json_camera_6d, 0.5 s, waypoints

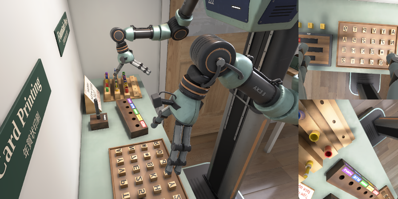R -94 -124 1069, 27 84 48, 93 -9 -37, 126, tips 0 -102 126, 12 102 129, -12 102 129. L 35 107 476, -36 82 44, -26 -54 80, 126, tips 0 75 145, 12 -74 147, -12 -74 147. Base. Camera 625, 0 -83 -56
{"right": {"position": [-0.094, -0.124, 1.069], "rotation": [0.267, -0.540, 0.798, 0.926, -0.087, -0.368], "gripper": 0.126, "thumb": [0.000, -0.102, 0.126], "index": [0.012, 0.102, 0.129], "middle": [-0.012, 0.102, 0.129]}, "left": {"position": [0.035, 0.107, 0.476], "rotation": [-0.895, -0.170, -0.413, -0.264, -0.543, 0.797], "gripper": 0.126, "thumb": [0.000, 0.075, 0.145], "index": [0.012, -0.074, 0.147], "middle": [-0.012, -0.074, 0.147]}, "base": [0.000, 0.000, 0.000]}

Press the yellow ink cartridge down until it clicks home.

{"right": {"position": [-0.085, -0.105, 1.029], "rotation": [0.267, -0.541, 0.798, 0.921, -0.099, -0.376], "gripper": 0.126, "thumb": [0.000, -0.102, 0.126], "index": [0.012, 0.102, 0.129], "middle": [-0.012, 0.103, 0.129]}, "left": {"position": [0.036, 0.108, 0.476], "rotation": [-0.895, -0.170, -0.413, -0.264, -0.544, 0.796], "gripper": 0.126, "thumb": [0.000, 0.075, 0.145], "index": [0.012, -0.074, 0.147], "middle": [-0.012, -0.074, 0.147]}, "base": [0.000, 0.000, 0.000]}
